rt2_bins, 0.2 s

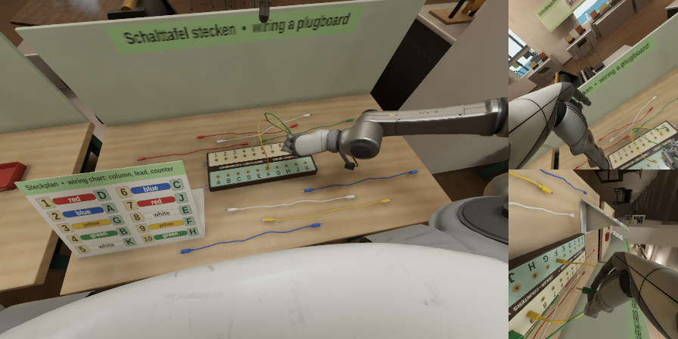R 514 -216 978, 79 13 -59, -17 99 0, 0, tips 18 40 122, 19 62 123, 7 48 68, -11 47 61. L 552 -106 1361, 0 0 -100, -100 0 0, 73, tips 9 10 133, 16 -112 134, 6 -47 80, -11 -44 71. Base. Head -10 59. Camera 122 -15 1497, 50 -9 -86, -18 -98 0

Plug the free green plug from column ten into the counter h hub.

0 124 126 101 129 127 128 255 127 125 129 128 131 130 128 128 128 128 128 128 128 128 128 128 128 128 73 128 128 128 128 128 128 128 128 128 128 128 128 128 128 128 128 128
